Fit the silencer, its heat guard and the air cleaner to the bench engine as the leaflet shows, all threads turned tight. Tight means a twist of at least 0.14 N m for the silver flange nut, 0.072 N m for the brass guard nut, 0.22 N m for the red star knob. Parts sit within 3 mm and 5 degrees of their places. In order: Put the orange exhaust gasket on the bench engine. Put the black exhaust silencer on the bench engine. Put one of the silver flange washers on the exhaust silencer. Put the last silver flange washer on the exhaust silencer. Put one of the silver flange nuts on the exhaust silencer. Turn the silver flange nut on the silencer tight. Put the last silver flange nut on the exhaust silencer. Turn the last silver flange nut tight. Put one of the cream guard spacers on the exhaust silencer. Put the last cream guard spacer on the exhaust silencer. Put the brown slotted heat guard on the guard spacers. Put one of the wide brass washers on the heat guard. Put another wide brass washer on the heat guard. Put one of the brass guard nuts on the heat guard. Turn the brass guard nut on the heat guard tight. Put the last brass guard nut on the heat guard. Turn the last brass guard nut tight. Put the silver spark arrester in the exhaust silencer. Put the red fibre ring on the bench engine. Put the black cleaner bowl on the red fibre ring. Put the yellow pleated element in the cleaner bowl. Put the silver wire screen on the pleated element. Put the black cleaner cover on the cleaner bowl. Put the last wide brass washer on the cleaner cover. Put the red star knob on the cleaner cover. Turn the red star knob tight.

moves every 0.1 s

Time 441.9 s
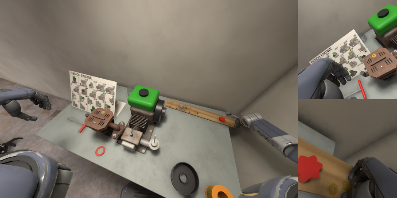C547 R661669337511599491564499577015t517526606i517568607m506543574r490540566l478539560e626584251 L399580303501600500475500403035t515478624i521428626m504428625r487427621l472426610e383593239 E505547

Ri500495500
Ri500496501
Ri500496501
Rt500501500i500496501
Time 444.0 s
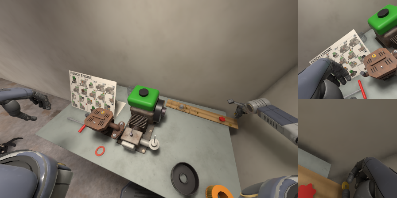C547 R654647348512599492555500584006t517532607i518560608m506544564r490541558l479541553e628573255 L399579303501600500475500403035t515478624i521428626m504428625r487427621l472426610e382593239 E505547

R462465515500492500500e501481505
R457470511500491500500e500482504
R454474509500490501500e500483503
R453475508500490501500e499484505
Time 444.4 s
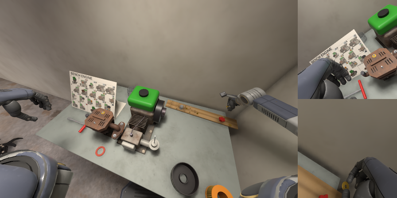C547 R635635353513599494542500591006t517532607i518560608m506544564r490541558l479541553e628564256 L399580303501600500475500403035t515478624i521428626m504428625r487427621l472426610e383593239 E505547

R451480505500490500500e498488507
R451479504500489500500e498487506
R450482502500489501500e497489508
R449483502500489501500
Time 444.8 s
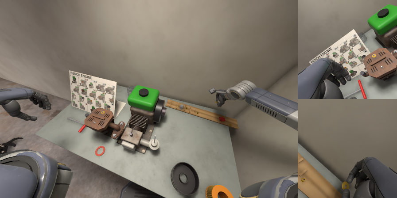C547 R613626355513599497527500596006t517532607i518560608m506544564r490541558l479541553e627558259 L399579303501600500475500403035t515478624i521428626m504428625r487427621l472426610e383593239 E505547

R448485500500489500500
R448486500500488500500e495491513
R449487499500488500500e493490516
R448487498500488500500e493493516
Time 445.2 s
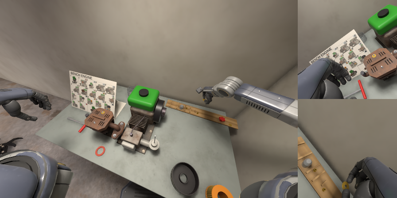C547 R590620356515599499509499600006t517532607i518560608m506544564r490541558l479541553e625555265 L399580303501600500475500403035t515478624i521428626m504428625r487427621l472426610e383593239 E505547

R448489497500488501500e490496520
R448489497500488501500e490496520
R448490496500487500500e488495521
R448491496500487500500e486496523
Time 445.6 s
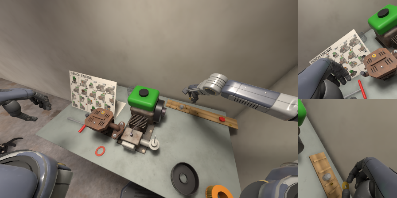C547 R566616355514599502489500599006t517532607i518560608m506544564r490541558l479541553e621552273 L399580303501600500475500403035t515478624i521428626m504428625r487427621l472426610e383593239 E505547

R448491495500488501500e484497524
R448492495500488501500e483497524
R448493494500487500500e479498526
R447493493500487500500e477497526
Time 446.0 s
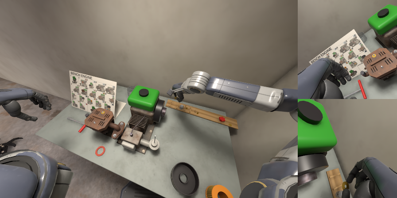C547 R545613353514599504473500596006t517532607i518560608m506544564r490541558l479541553e613551284 L399580303501600500475500403035t515478624i521428626m504428625r487427621l472426610e383593239 E505547

R448493493500487501500
R448494493500487501500
R448495492500488500500e470499525
R449495491500488500500e469497523
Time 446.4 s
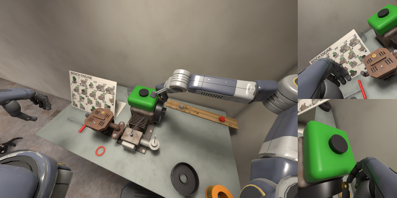C547 R522610350513599506455500589006t517532607i518560608m506544564r490541558l479541553e601550295 L399580303501600500475500403035t515478624i521428626m504428625r487427621l472426610e383593239 E505547

R448495490500488501500e468499521
R448496490500488501500
R449497490500488500500
R449498489500489500500e462503517
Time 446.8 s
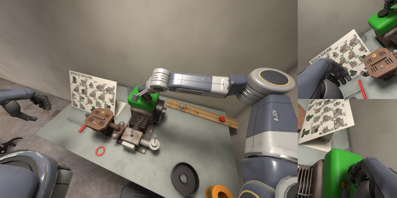C547 R495609346511599508437501578006t517532607i518560608m506544564r490541558l479541553e586551304 L400580303501600500475500403035t515478624i521428626m504428625r487427621l472426610e383593239 E505547

R449498488500489501500e461501514
R449498487501489501500e460503512
R449499486501489500500e458505510
R450500485500489500500e458504507
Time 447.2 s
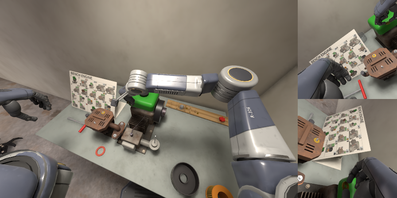C547 R472609340510599510425501566006t517532607i518560608m506544564r490541558l479541553e568552310 L400580303501600500475500403035t515478624i521428626m504428625r487427621l472426610e383593239 E505547

R450501484500490501500e459504504
R451502483500491501500
R451503481500491501500
R452505479501491501500e457506496
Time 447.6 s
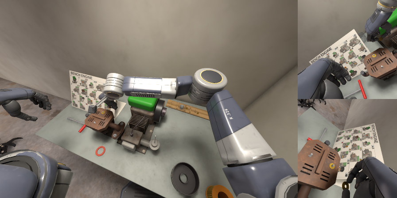C547 R449610333508599511416501554006t517532607i518560608m506544564r490541558l479541553e549555311 L400580303501600500475500403035t515478624i521428626m504428625r487427621l472426610e383593239 E505547

R454506477501491501500
R458508474500492500500
R464511472500493500500
R474511474501495501500
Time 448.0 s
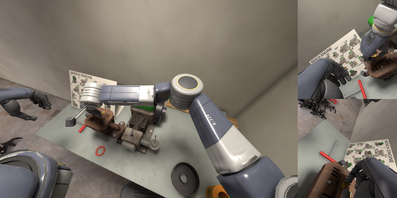C547 R431614322507599512410501544006t517532607i518560608m506544564r490541558l479541553e532558307 L400579303501600500475500403035t515478624i521428626m504428625r487427621l472426610e383593239 E505547

R485510478501497501500e486504495
R494505487e493500497
hold
R501500499
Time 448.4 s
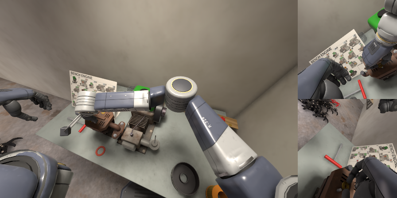C547 R428617317506599513410500543006t517532607i518560608m506544564r490541558l479541553e528559306 L400580303501600500475500403035t515478624i521428626m504428625r487427621l472426610e383593239 E505547

hold
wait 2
R502499499
hold
R502499499
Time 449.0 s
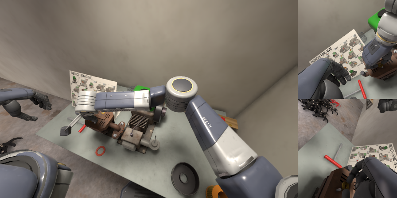C547 R429617317506599513410500543006t517532607i518560608m506544564r490541558l479541553e528559306 L400580303501600500475500403035t515478624i521428626m504428625r487427621l472426610e383593239 E505547

hold
hold
R502505500500499500500
R503511502
R503512502
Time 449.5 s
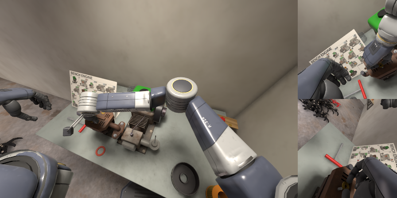C547 R429618318506599513409500542006t517532607i518560608m506544564r490541558l479541553e529561306 L400580303501600500475500403035t515478624i521428626m504428625r487427621l472426610e383593239 E505547

R502509500
R501505499
hold
hold
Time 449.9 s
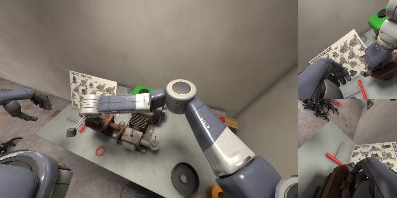C547 R429622318506599513409500542006t517532607i518560608m506544564r490541558l479541553e529562306 L400580303501600500475500403035t515478624i521428626m504428625r487427621l472426610e383593239 E505547

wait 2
R501500499
R501501499
R501503499
R501504498
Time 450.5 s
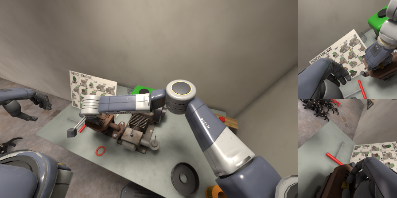C547 R429623318506599513409500542006t517532607i518560608m506544564r490541558l479541553e529563306 L400580303501600500475500403035t515478624i521428626m504428625r487427621l472426610e383593239 E505547

R501504498
R500503499
Rt499503498i501496498r500501499
R501500498t500501499i500499499r500501500
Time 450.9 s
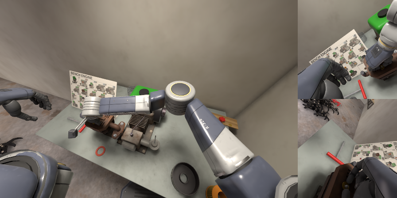C547 R429625318506599513409500542006t517532607i518560608m506544564r490542558l479541553e528564306 L400580303501600500475500403035t515478624i521428626m504428625r487427621l472426610e383593239 E505547

Rt500499500i500501500r500499500
Rt501497501i500503501r500499500
Rt500498501i499504501m500500501r500499501
Rm500499505r500499503l500499503
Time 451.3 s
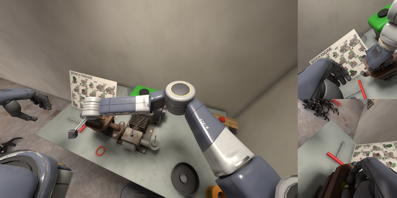C547 R429625318506599513409500542008t517530607i518562608m506544564r490541558l479541552e529564306 L400580303501600500475500403035t515478624i521428626m504428625r487427621l472426610e384593239 E505547

Rm500500506r500498503l500499504
Rm500500506r500500505l500499503
Rt500501499m500500505r500500504l500500502
Rl500500502
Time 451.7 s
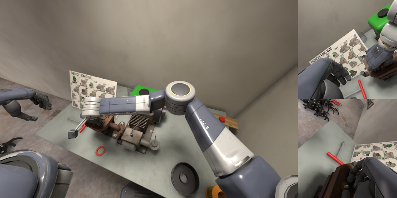C547 R429625318506599513409500542008t517530607i518563608m506544572r491540563l478540556e529564306 L400580303501600500475500403035t515478624i521428626m504428625r487427621l472426610e383593239 E505547

Rr500500502
R501497499m500500501r500500502l500500502
R502486499500501500500m500500501e500491500
R504473499499504500500e502483500
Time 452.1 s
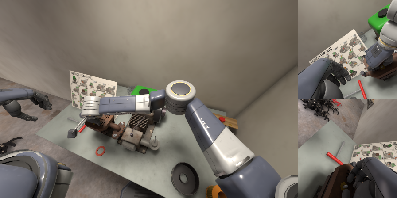C547 R429624318506599512409500542008t517531606i518564608m506544573r491540565l478540558e529562306 L400580303501600500475500403035t515478624i521428626m504428625r487427621l472426610e384593239 E505547

R512463499499509501500l501499501e508480502
R522460499498513501500e514476503
R530464500498516501500
R535471499498517501500
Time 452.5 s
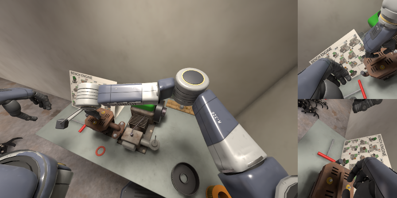C547 R436608318506599509417500555007t517531606i518564608m506543574r491540566l479539559e535552308 L400580303501600500475500403035t515478624i521428626m504428625r487427621l472426610e383593239 E505547

R537477499498517502500
R538481499498517502500e525483502
R539485498498517502500e526484501
R540488498498516501500e526487500
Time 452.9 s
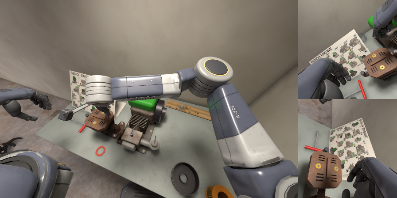C547 R452598318505600505434499575007t517531606i518564608m506543574r491540566l479539559e547545309 L400580303501600500475500403035t515478624i521428626m504428625r487427621l472426610e383593239 E505547

R541490498498516501500e528491500
R543493498498517502500e529493499
R546496499498517502500e532492497
R547499498498516502500e534494496
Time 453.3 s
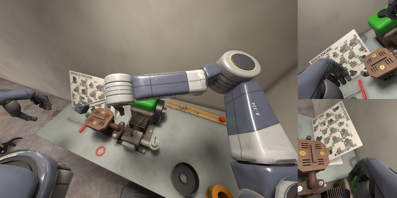C547 R473595317502600501458500591007t517531606i518564608m506543574r491540566l479539559e561541308 L400580303501600500475500403035t515478624i521428626m504428625r487427621l472426610e383593239 E505547

R539505498499512502500e529499496
R529510498500509501500
R516508499
hold
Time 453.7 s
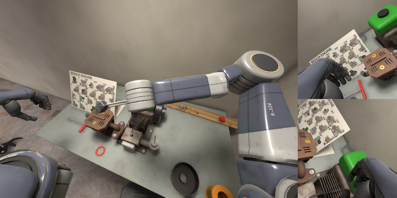C547 R485597317499600500471500596007t517531606i518564608m506543574r491540566l479539559e571541307 L400580303501600500475500403035t515478624i521428626m504428625r487427621l472426610e383593239 E505547

hold
hold
hold
R501494499e499495500 L501494499e500495501
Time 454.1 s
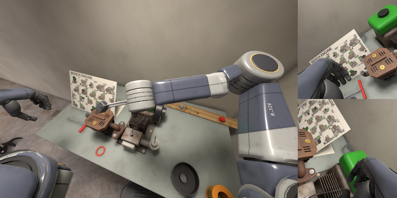C547 R485597317500600500471500596007t517531606i518564608m506543574r491540566l479539559e571541307 L400580303501600500475500403035t515478624i521428626m504428625r487427621l472426610e383593239 E505547

R501486499e499487500 L501486499e500487501
R501480498e500481500 L501479499e500481501
R501477498e500479500 L501476498e499478502
R501478499e500480500 L501478498e499479501
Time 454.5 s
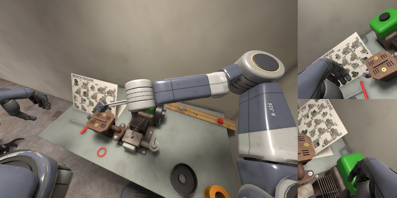C547 R485596317500600500471500596007t517531606i518564608m506543574r491540566l479539559e571540307 L400579303501600500475500403035t515478624i521428626m504428625r487427621l472426610e383592239 E505547

R501483499e499483501 L501483499e501484500
R501492499e499490501 L501491499e502491499
hold
hold
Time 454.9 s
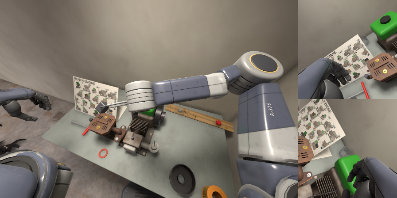C547 R485598317500600500471500596007t517531606i518564608m507543574r491540566l479539559e571541307 L400580303501600500475500403035t515478624i521428626m504428625r487427621l472426610e383593239 E505547

hold
hold
hold
B500500508
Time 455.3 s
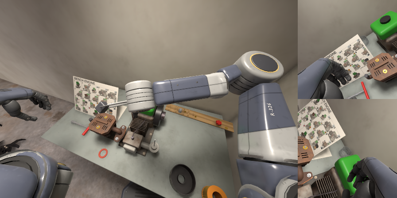C547 R485598317500600500471500596007t517531606i518564608m506543574r491540566l479539559e571541307 L400580303501600500475500403035t515478624i521428626m504428625r487427621l472426610e383593239 E505547

B500500523
B501500541
B501500553
B501500559
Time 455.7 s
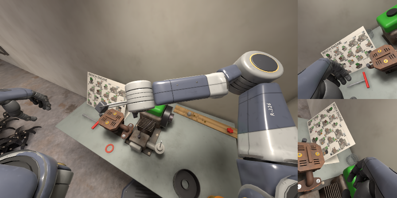C547 R485598317500600500471500596007t517531606i518564608m506543574r491540566l479539559e570541307 L399580303501600500475500403035t515478624i521428626m504428625r487427621l472426610e383593239 E505547

B501500557
B501500548
B501500533
B500500514
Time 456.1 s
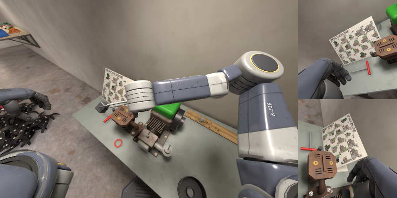C547 R486597317500600500471500596007t517531606i518564608m506543574r491540566l479539559e572541307 L400580303501600500475500403035t515478624i521428626m504428625r487427621l472426610e384593240 E505547

hold
hold
hold
hold
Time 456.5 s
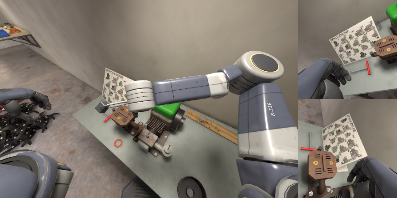C547 R485598317500600500471500596007t517531606i518564608m506543574r491540566l479539559e571541307 L400580303501600500475500403035t515478624i521428626m504428625r487427621l472426610e383593239 E505547

R514500500500502500500t500497500i500503499
R530502502500504500500
R542506503500505500500i500502500e538502489
R549509503500506500500e543502484
